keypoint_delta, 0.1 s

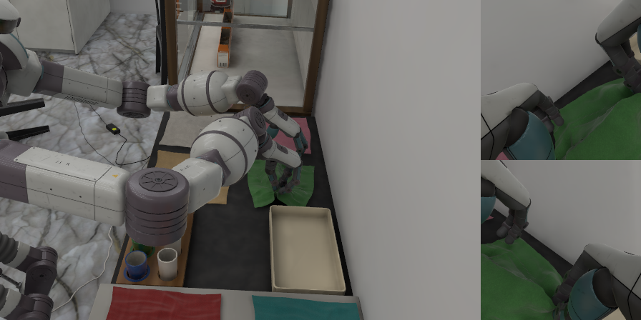R 165 865 1082, 1 100 0, 100 -1 5, 0, tips 19 45 154, 30 60 154, 6 61 154. L 180 870 1248, 0 100 0, -99 0 14, 69, tips 22 -13 153, 30 -102 154, 6 -103 154. Base. Camera 927, 3 58 81, 100 -5 0

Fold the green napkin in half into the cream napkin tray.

R500500500t506530488i499483492m501491495 L500511500496500501504500499t500500500i500500500m500500500 B500500500
